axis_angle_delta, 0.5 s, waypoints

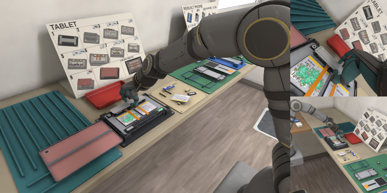R 556 3 884, 0 0 -100, 100 0 0, 12, tips 14 22 90, 14 57 92, 5 37 59. Base. Camera 127 355 1303, 58 -58 -57, -69 -72 4

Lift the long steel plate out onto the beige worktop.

position: 9.0 -15.4 0.7; rotation: 0.02 0.02 -1.00 11.3; gripper: 0.0; thumb: 0.0 0.3 -0.1; index: 0.1 -0.5 -0.2; middle: 0.0 0.0 -0.2
base: 0.0 0.0 0.0
